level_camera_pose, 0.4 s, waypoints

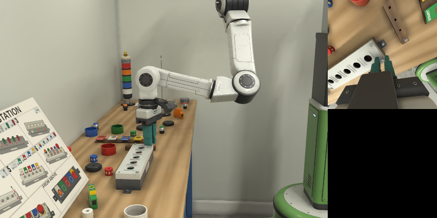R -59 394 1163, 0 100 0, 49 0 87, 16. Base. Camera 459, -1 23 97, 100 3 0
R485598541500600500549500587016 B500500500

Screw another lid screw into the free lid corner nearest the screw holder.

R485599541500600500548500588000
